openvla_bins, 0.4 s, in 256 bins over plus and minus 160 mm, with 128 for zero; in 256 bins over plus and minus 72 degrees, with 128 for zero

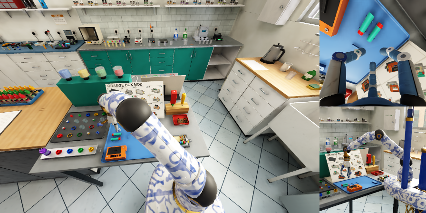R -276 134 733, 0 66 75, -22 -73 64, 39, tips 0 -28 146, 24 14 147, -23 14 147. Base. Camera 718, 0 -68 -73

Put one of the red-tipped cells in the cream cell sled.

104 153 144 128 136 136 71 128 128 128 128 128 128 128 128 128 128 128 128
